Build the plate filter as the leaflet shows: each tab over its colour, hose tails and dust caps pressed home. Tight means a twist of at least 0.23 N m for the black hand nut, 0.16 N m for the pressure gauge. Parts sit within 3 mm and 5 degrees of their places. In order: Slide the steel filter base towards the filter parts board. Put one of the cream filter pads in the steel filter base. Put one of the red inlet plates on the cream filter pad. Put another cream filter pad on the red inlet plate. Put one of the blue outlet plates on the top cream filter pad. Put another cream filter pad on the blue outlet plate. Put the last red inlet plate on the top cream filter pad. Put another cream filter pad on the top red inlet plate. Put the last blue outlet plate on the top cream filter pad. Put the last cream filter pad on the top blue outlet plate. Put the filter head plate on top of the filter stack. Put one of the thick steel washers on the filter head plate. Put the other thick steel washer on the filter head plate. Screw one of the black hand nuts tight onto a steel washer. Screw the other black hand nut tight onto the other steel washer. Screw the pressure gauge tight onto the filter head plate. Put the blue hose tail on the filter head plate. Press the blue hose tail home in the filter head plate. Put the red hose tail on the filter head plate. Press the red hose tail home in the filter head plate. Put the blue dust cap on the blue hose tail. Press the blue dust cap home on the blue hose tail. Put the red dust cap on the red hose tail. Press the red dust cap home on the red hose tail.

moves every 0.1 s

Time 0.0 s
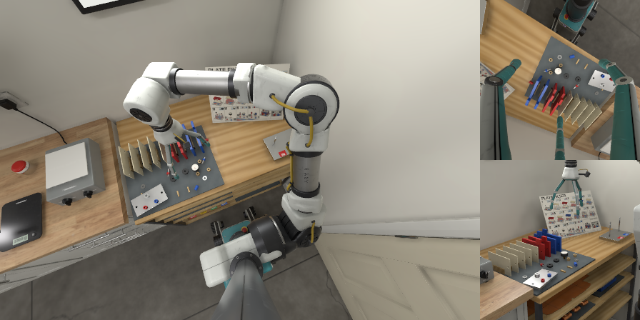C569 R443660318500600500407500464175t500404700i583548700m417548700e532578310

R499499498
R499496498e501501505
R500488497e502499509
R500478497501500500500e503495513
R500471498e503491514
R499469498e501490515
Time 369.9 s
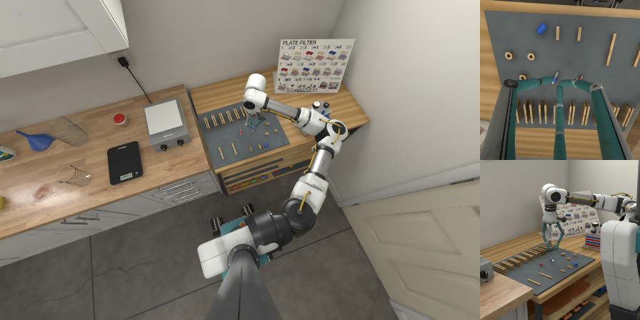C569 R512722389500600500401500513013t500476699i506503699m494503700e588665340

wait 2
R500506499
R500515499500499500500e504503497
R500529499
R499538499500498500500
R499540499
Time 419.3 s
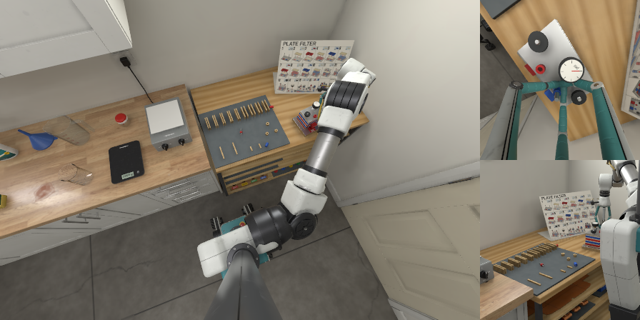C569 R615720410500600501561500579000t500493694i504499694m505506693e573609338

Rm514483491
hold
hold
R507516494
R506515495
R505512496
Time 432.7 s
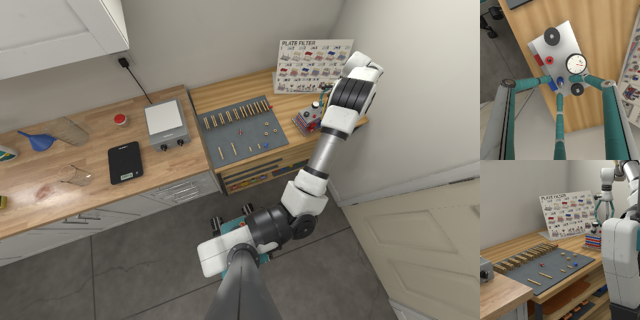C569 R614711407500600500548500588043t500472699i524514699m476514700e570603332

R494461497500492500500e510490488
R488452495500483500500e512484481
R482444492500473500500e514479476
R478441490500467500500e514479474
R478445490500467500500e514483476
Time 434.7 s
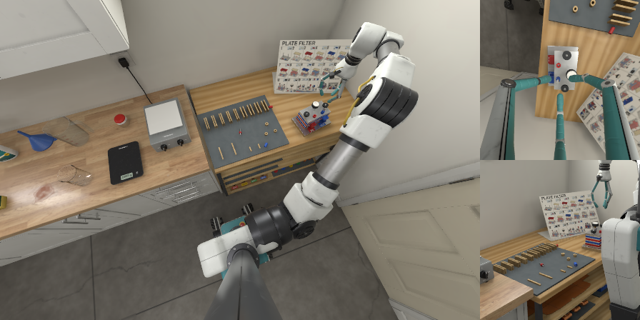C569 R605682404500600501501499600043t500472699i524514699m476514700e578589317

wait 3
R499497499502501502500
R499496500504501504500
R499495500506502507500e512502494
R499493501509503509500e515500490
R499492502511504510500e517499486
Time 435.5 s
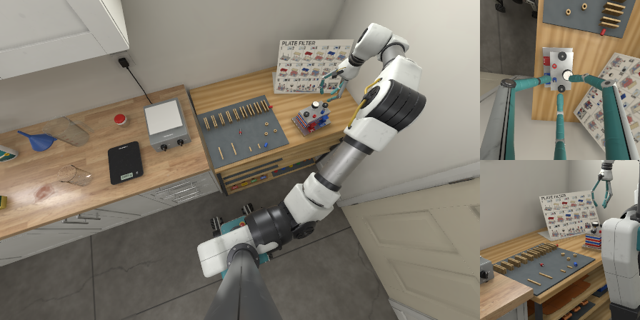C569 R604681405493599507503493600043t500472699i524514699m476514700e580589315

R498490503513505512500e522499481
R499488504516506515500e526500477
R500486504518508517500e529501473
R501485505519510519500e532503469
R503483505520511520500e535505467
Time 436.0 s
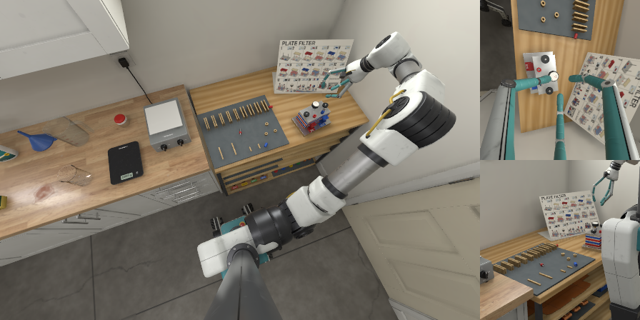C569 R603676409475592530516474595043t500472699i524514699m476514700e589586304

R504482505521513521500e537508464
R507482505521515522500e539511462
R509483504521518523500e540515460
R512484504520520524500e540519460
R513487504519522525500e541524460
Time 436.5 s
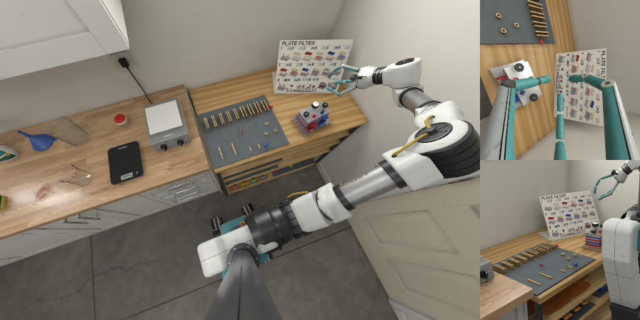C569 R605669414460569560546459579043t500472699i524514699m476514700e602589289

R515491503517523525500e540529461
R514497502514524525500e540533463
R512503501511524526500e538538466
R508510500507524526500
R502517499503523526500
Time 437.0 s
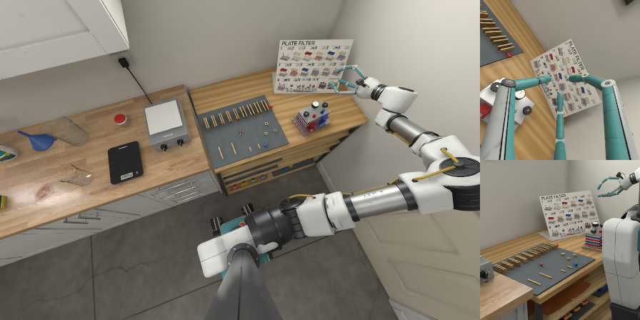C569 R610667417463544582580470552043t500472699i524514699m476514700e616600274

R493523497500521526500
R483528496496518525500
R472532494493515525500e525547488
R462533494490511524500
R452532493488508522500
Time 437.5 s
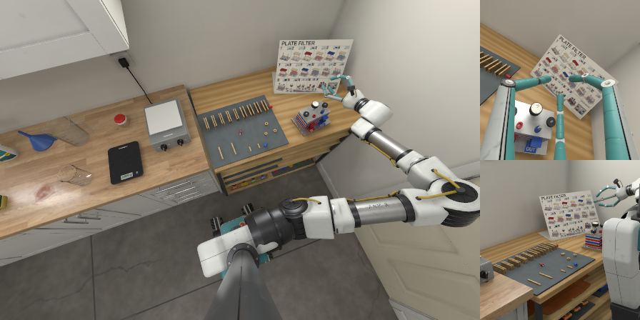C569 R603678416468538587594503534043t500472699i524514699m476514700e627618265

R446528492487505520500
R441523491486502518500e512541505
R439518490486500516500e508534510
R437513489486498514500e506530512
R438509488487497511500e504526514
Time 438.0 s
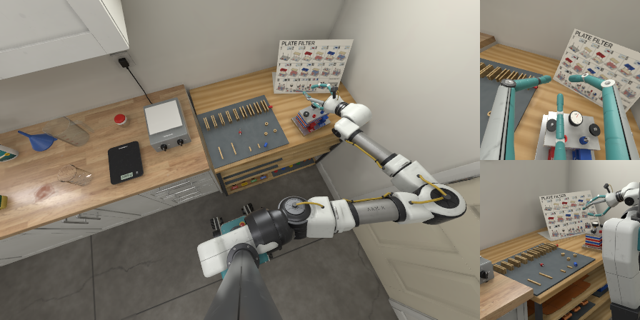C569 R581687413460545580591531528043t500472699i524514699m476514700e632634266

R441504487488495509500e503525515
R445500487489495507500e502523515
R450497486490494506500e501521515
R455495486491494505500e500518515
R462494487492494504500e500516513
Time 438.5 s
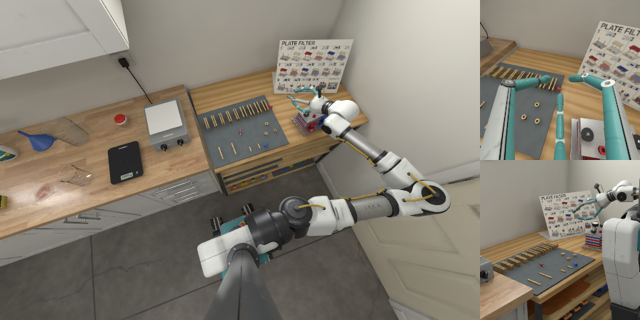C569 R563688408451551571586542529043t500472699i524514699m476514700e633643272

R469495488494495502500e500512510
R476495490495496501500e500509508
R482496492497497501500e500507505
R488497494e499504505
hold
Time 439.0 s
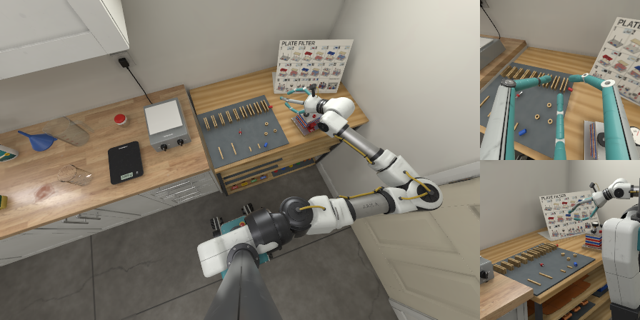C569 R553687404446554565583546531043t500472699i524514699m476514700e633647275

hold
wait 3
R498499499499500500500
R495503499498499500500
R490509501495499500500
R483516502492499500500
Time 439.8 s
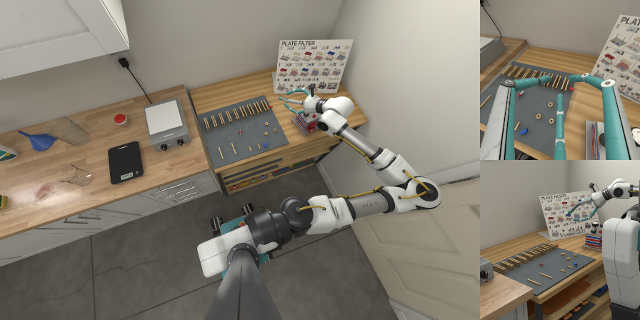C569 R552688404446556563583547530043t500472699i524514699m476514700e633647277

R475523504488499500500e494513531
R468529504485499499500e491517539
R460534504482498498500
R454538502480498496500
R449540500478498495500
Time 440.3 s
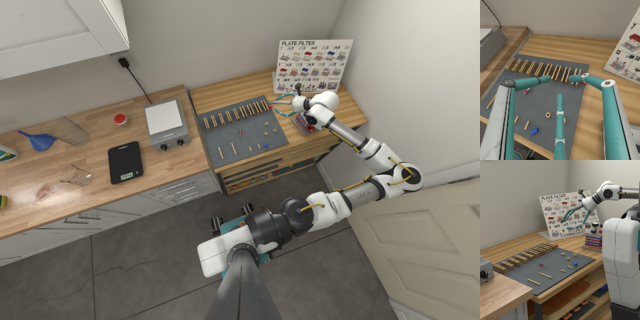C569 R540700405445567550583551522043t500472699i524514699m476514700e629652292

R446540497477498492500
R444539494476498490500e464512567
R443536491477498487500
R444531488478498484500
R446525486480498482500
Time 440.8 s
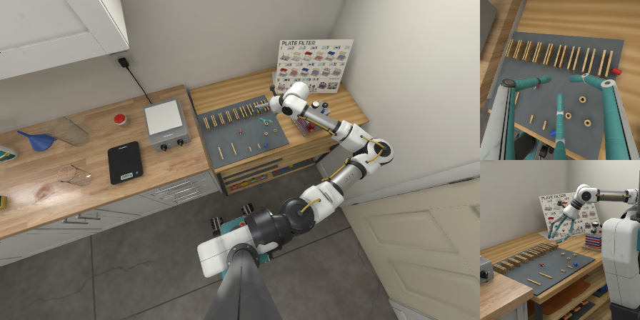C569 R520717402454586524589545509043t500472699i524514699m476514700e615657317

R450521484483498480500e444500559
R455515485485499479500e443497553
R460510485488499479500e443493547
R466504486491500479500
R471501487493500481500
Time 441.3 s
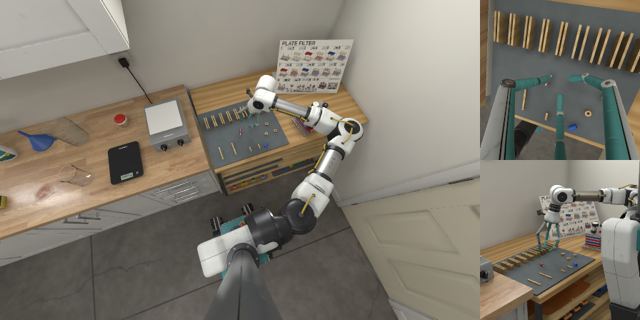C569 R505724395476597506597524504043t500472699i524514699m476514700e594656337

R476498489496500482500
R481497491497500485500
R486496492498500488500
R491496494499501492500
R495497496
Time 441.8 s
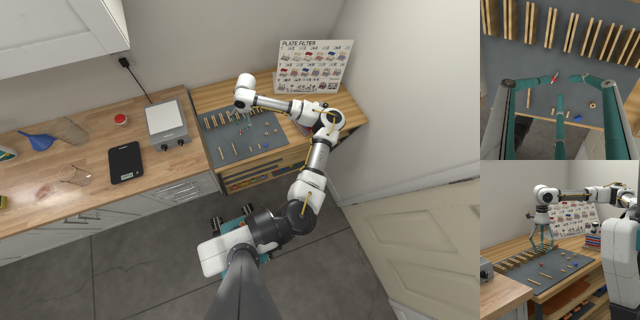C569 R499725392497600500600503503043t500472699i524514699m476514700e580654345

hold
R499498498500500499500
hold
hold
R499499499
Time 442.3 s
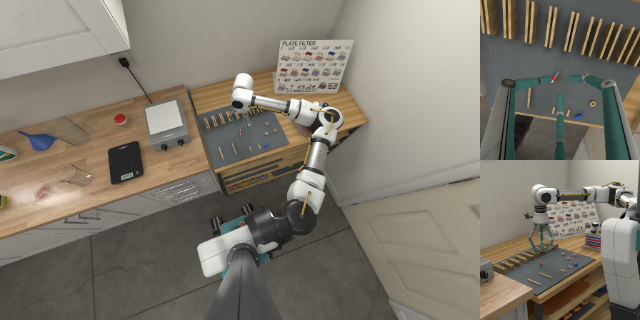C569 R499724391500600500600500503043t500472699i524514699m476514700e579653346

R499499499t500504500i497498500m503498500
Ri487493501m513492500
Ri487493501m513492500
Ri486492500m514492500
hold
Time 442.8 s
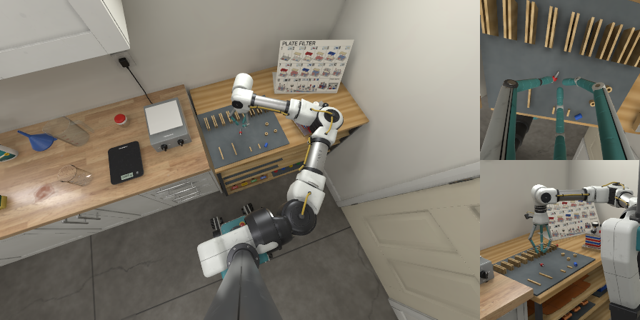C569 R499724391500600500600500503016t500476699i509505700m492505700e579653346

Ri495497499
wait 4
R499506499
R499515499501499500500
R499529498501498500500
R499538498
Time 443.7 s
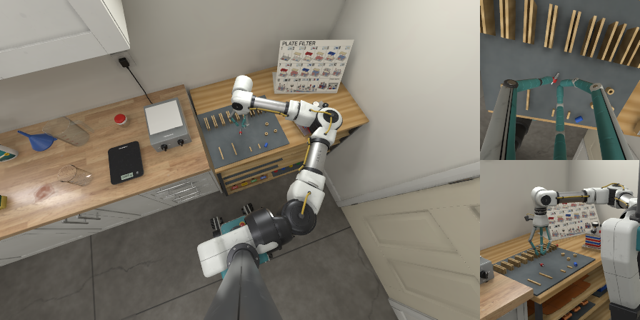C569 R499728391500600500600500504013t500476699i506504699m494504700e579655346

R500540498e500515500
R500535499
R500525499
R499514499
R499507498
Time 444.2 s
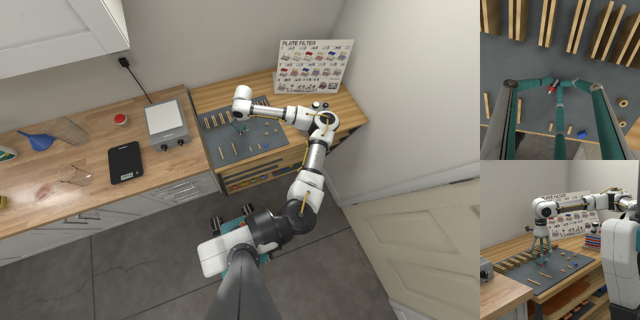C569 R499741391500600500600500505013t500476699i506504699m494504700e579659346

hold
hold
Rm500499499
R500499499
Rm501498499
Rm501499500
Ri499500500m501500500
hold
R500499499m500501500
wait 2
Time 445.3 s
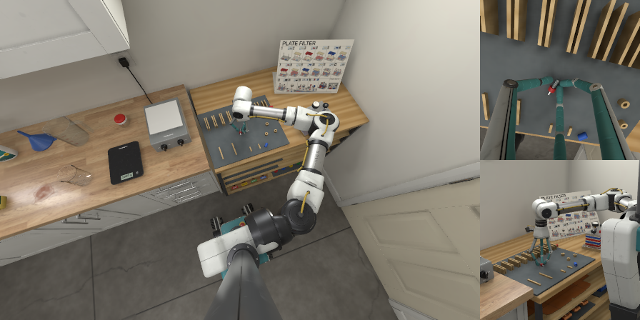C569 R499741391500600500600500505012t500476699i506503699m494503699e579660346

Rt500510501
hold
R500499499500499499500t500511500
R500499499t500512499i500499500
Rt500514498i500498500m501499500
